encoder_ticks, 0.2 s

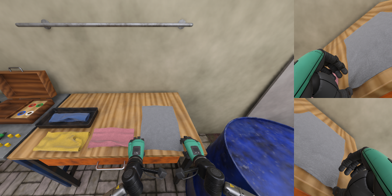R joints -10 61 -40 130 -32 -53 86, 374 -202 841, 40 0 -92, 92 2 40, 34, tips 15 23 125, 21 71 125, 4 71 125, -13 72 122, -27 74 109. L joints 1 27 -56 121 -42 -69 69, 372 32 846, 40 0 -92, -92 -1 -40, 28, tips 15 -25 125, 21 -69 126, 4 -69 126, -13 -69 122, -27 -72 110. Torso joints 320. Base. Head 0 34. Camera 112 0 1390, 79 0 -61, 0 -100 0
1934,2744,1595,3528,1681,1449,3023,34,15,23,125,21,71,125,4,71,125,-13,72,122,-27,74,109,2055,2350,1413,3427,1567,1263,2828,28,15,-25,125,21,-69,126,4,-69,126,-13,-69,122,-27,-72,110,320,0,0,2048,2047,2440

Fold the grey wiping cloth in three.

1934,2753,1601,3542,1694,1443,3018,40,15,19,125,21,74,125,4,74,125,-13,75,122,-27,77,109,2056,2350,1415,3441,1573,1253,2815,40,15,-20,125,21,-74,126,4,-74,125,-13,-75,122,-27,-77,110,320,0,0,2048,2047,2440
